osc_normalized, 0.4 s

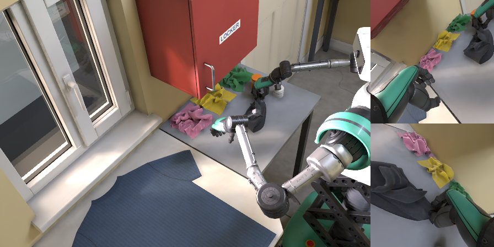R 583 -148 776, 1 0 -100, 92 38 0, 0, tips 15 47 120, 20 60 126, 4 59 124, -13 54 122, -27 56 109. L 509 242 904, 0 0 -100, -94 34 0, 40, tips 15 -20 124, 21 -74 125, 4 -75 125, -13 -75 122, -28 -77 109. Base. Camera -141 1103 2169, 49 -47 -73, -76 -64 -9

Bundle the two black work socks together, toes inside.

[-0.009, 0.026, 0.119, -0.028, -0.014, -0.014, 1.00, 0.003, 0.011, 0.001, -0.004, -0.006, -0.003, 0.000, 0.000, 0.000, 0.000, -0.007, 0.000, 0.000, 0.000, 0.000, 0.000, 0.000, 0.000, 0.000, 0.000, 0.000, 0.17, 0.000, 0.000, 0.000, 0.000, 0.000, 0.000, 0.000, 0.000, 0.000, 0.000, 0.000, 0.000, 0.000, 0.000, 0.000, 0.000, 0.000, 0.000]
